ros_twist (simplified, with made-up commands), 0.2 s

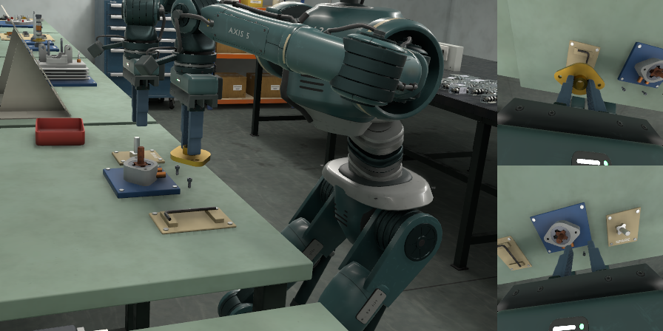R 445 -56 123, 0 0 -100, 0 -100 0, 28. L 420 203 138, 0 0 -100, -1 -100 0, 25. Base. Camera 735 1183 417, -38 -88 -29, -92 38 7

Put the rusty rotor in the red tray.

right_twist: {linear: {x: 0.021, y: 0.151, z: -0.040}, angular: {x: 0.00, y: 0.00, z: 0.00}}
right_gripper: {position: 0.029}
left_twist: {linear: {x: -0.005, y: 0.038, z: 0.004}, angular: {x: 0.00, y: 0.00, z: 0.00}}
left_gripper: {position: 0.000}
cmd_vel: {linear: {x: 0.000, y: 0.000}, angular: {z: 0.00}}
